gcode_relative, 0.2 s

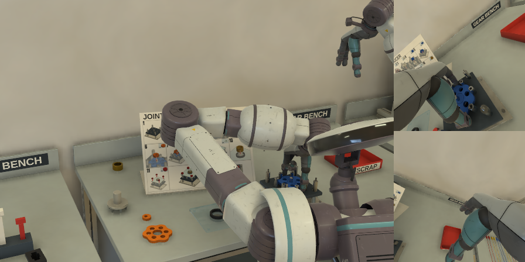R 720 -221 459, 0 0 -100, 100 0 0, 119, tips 21 -13 152, 30 130 154, 6 130 155. L 595 -11 90, 0 5 -100, -96 -28 -2, 64, tips 21 1 153, 21 -112 154, 9 -55 83. Base. Camera -960 575 959, 91 -14 -39, -14 -99 2

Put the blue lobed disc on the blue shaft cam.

T2 G91 G1 X-0.2 Y1.1 Z17.2 A0.0 B0.0 C0.0 S69.1
T2 M100 (thumb) -0.1 -0.2 0.0
T2 M100 (index) 0.0 -0.4 0.0
T2 M100 (middle) 0.0 1.0 6.4
